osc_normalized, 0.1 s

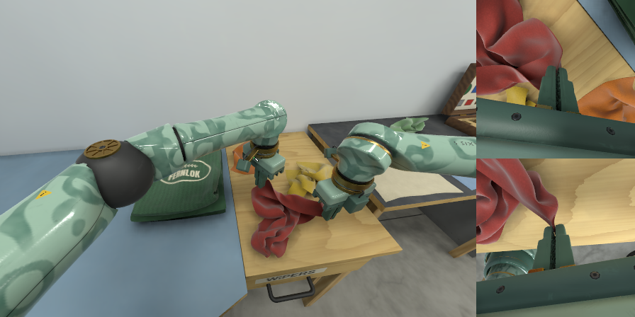R 397 -276 907, 2 -2 -100, 15 -99 2, 3. L 526 -131 908, 2 -2 -100, 87 50 1, 3. Base. Head -9 40. Camera 186 -14 1298, 76 -11 -64, -15 -99 0

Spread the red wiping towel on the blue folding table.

[0.009, 0.027, 0.113, -0.015, -0.017, 0.092, 1.00, -0.004, 0.051, 0.109, -0.014, -0.023, -0.034, 0.90, 0.000, 0.000, 0.000, 0.000, 0.000]
